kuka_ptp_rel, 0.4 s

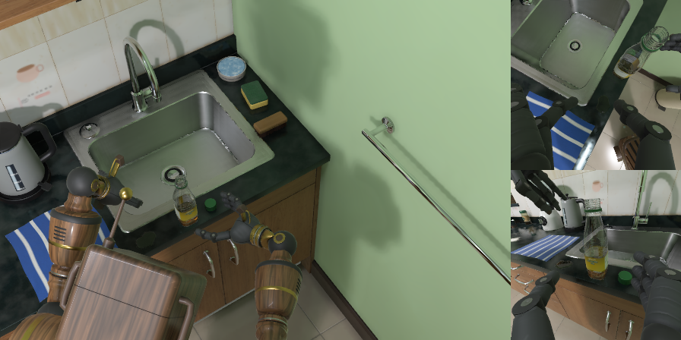R joints 30 -10 60 68 -65 7, 698 73 272, 35 91 -21, 93 -36 0, 111, tips 0 -65 145, 23 64 147, 0 64 147, -23 64 147. L joints 31 18 100 29 -102 78, 660 301 357, 47 -17 -87, -34 -94 0, 54, tips 0 37 145, 23 -102 129, 0 -35 146, -23 -102 129. Torso joints 771. Camera -313 -319 1884, 59 15 -79, 22 -98 -3

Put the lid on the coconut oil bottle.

R: PTP_REL {A1 4.22, A2 -2.93, A3 -9.67, A4 0.31, A5 4.79, A6 -4.68}
R: GRIP(87.5)
R: SET_thumb({thumb_x 0.0, thumb_y 12.6, thumb_z 0.1})
R: SET_index({index_x 0.0, index_y -12.6, index_z 0.1})
R: SET_middle({middle_x 0.0, middle_y -12.6, middle_z 0.1})
R: SET_ring({ring_x 0.0, ring_y -12.6, ring_z 0.1})
L: PTP_REL {A1 0.03, A2 0.04, A3 0.11, A4 0.05, A5 -0.10, A6 0.06}
L: GRIP(54.2)
